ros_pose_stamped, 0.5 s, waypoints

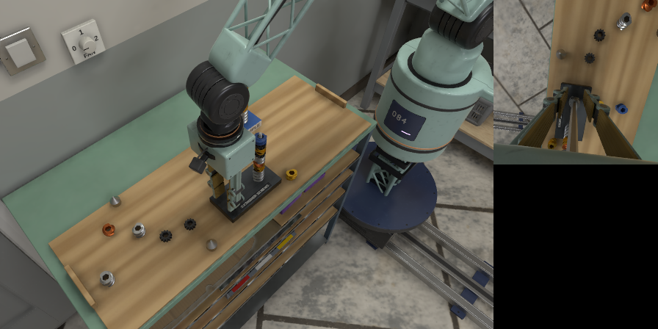R 834 -122 69, -1 0 -100, 1 -100 0, 42. Camera 1145 269 858, -42 -43 -80, -72 69 0
pose: {position: {x: 0.8345, y: -0.1220, z: 0.0688}, orientation: {x: 1.000, y: 0.005, z: -0.003, w: 0.001}}
gripper: {position: 0.0416}

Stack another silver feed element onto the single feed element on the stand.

pose: {position: {x: 0.9850, y: -0.1843, z: 0.0814}, orientation: {x: 0.995, y: -0.100, z: -0.002, w: 0.002}}
